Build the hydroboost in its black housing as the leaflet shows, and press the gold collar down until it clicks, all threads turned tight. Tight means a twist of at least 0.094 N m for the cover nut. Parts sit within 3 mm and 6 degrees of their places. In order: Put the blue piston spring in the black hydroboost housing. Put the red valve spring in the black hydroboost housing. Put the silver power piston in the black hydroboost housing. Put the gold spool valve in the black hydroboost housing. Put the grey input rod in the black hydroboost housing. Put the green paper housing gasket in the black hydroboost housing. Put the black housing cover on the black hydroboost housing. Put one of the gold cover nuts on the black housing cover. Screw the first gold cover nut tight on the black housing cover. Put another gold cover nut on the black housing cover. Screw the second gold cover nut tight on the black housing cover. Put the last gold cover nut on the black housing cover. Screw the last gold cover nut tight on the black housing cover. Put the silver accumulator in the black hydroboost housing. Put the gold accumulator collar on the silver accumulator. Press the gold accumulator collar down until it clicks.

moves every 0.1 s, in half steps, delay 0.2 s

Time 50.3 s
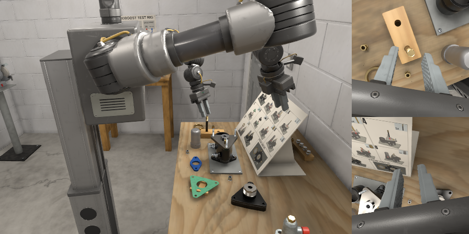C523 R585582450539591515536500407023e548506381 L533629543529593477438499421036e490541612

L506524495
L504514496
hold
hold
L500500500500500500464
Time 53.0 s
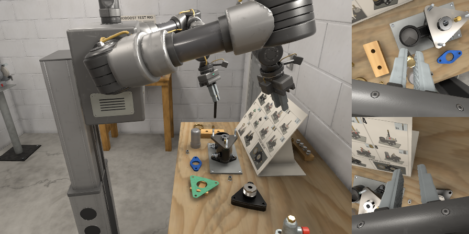C523 R585582450539591515536500407023e548506381 L541597512530593478442500419011e517517588

L521498400500498500500
L516498420499498498500
L512498443
L506498472
hold
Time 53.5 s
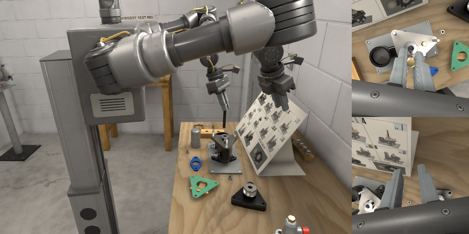C523 R585582450539591516536500407023e548506381 L546597487531593479444500417011e532514560

L498500501
hold
L499502498
L499518498
L497532499
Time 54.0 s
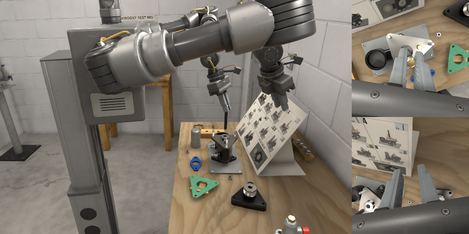C523 R585582450539591515536500407023e548506381 L547597485531593479444500417011e534514556

L496534502
L499526503
L498522501
L497520499
L499526498
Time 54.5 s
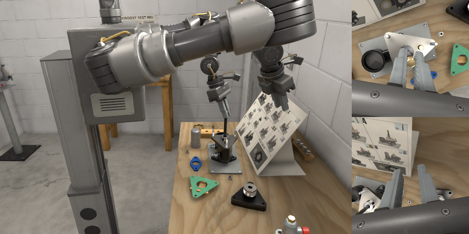C523 R585582450539591515536500407023e548506381 L546605485531593479444500417011e535520556

L500530500
L500522500
hold
hold
hold
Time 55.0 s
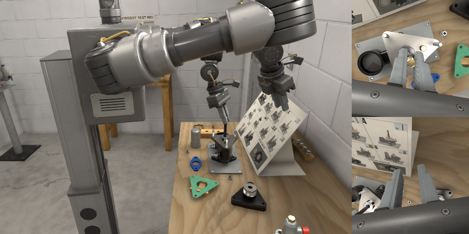C523 R585582450539591515536500407023e548506381 L546611484531593479444500417011e535526555

L498498501500500500515
hold
hold
hold
hold
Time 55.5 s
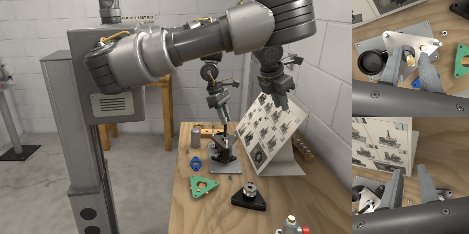C523 R585582450539591516536500407023e548506381 L546610485531593479444500417026e535526556

hold
L499472498
L500448496e496448493
L499444485500508500500
L498454470499520498520
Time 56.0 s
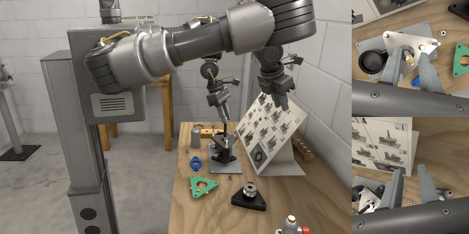C523 R585582450539591515536500407023e548506381 L546607484531593478444500417026e535524556

L495466453498528496500
L487474439496532497540
L472478422496532497540
L459486413496532497540
L451516420496528496540
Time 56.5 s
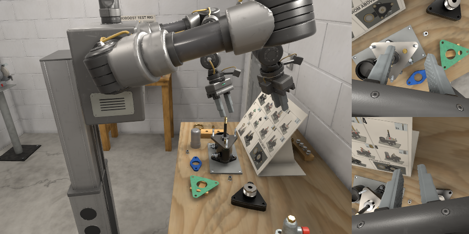C523 R585582450539591515536500407023e548506381 L544597473527592471428499431053e535516552

L452552435496524497536
L459570454497524499500
L469576464496526500500e507576483
L473580469495530498500e504586498
L471586470495534498500e497596504
